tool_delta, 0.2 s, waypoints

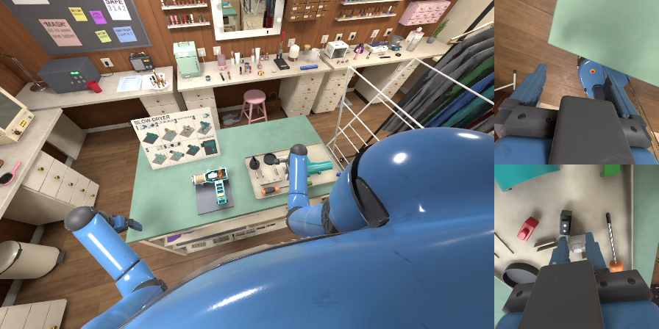R 239 826 475, 0 100 0, 10 0 -99, 29. L -509 739 146, 0 100 1, 90 0 43, 94. Base. Camera 860, 0 83 56, 100 0 0

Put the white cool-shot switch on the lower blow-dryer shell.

R485502474500500493471 L500500500 B500500500
